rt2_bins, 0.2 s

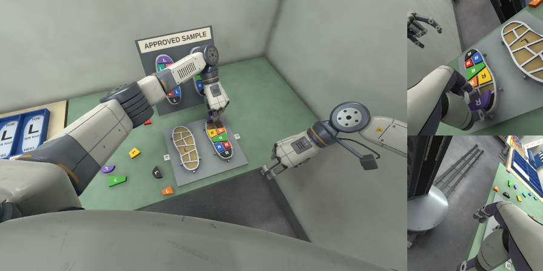R 365 -188 106, 0 1 -100, -49 87 1, 86, tips 15 -4 124, 24 98 126, 6 98 126, -10 40 66, -22 39 60. L 572 54 60, 0 0 -100, 82 57 0, 10, tips 15 -29 124, 15 -62 126, 7 -45 63, -10 -42 56, -22 -42 51. Base. Head 10 57. Camera 119 12 625, 53 9 -84, 17 -99 0

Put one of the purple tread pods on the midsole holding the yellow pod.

0 128 128 128 128 128 128 25 128 128 128 128 128 128 128 128 128 128 128 128 128 128 128 128 128 122 128 128 127 255 128 128 128 128 128 128 128 128 128 128 128 128 128 128 128 128 128 128 128 128
